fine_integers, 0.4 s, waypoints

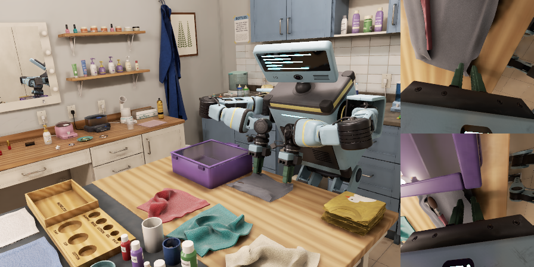R 353 -89 36, 22 0 -98, -98 0 -22, 18. L 347 71 34, 23 -1 -97, -97 0 -23, 18. Base. Camera 1397 818 619, -60 -75 -27, -77 64 -7
35265,-8907,3560,-21090,21023,-2363,1789,34729,7109,3412,-20968,21006,-2550,1768,0,0,0

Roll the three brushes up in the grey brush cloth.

37354,-8920,6510,-21603,21669,-1207,1643,36748,7142,6309,-21546,21593,-1383,1622,-1,-21,1
